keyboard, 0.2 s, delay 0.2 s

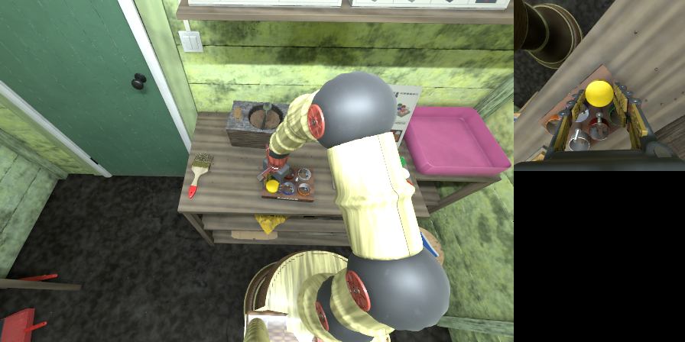R 72 855 428, -1 100 0, -72 0 70, 59. Base. Head 2 60. Camera 1718, 0 86 50, 100 0 0

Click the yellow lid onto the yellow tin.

> f4 x14
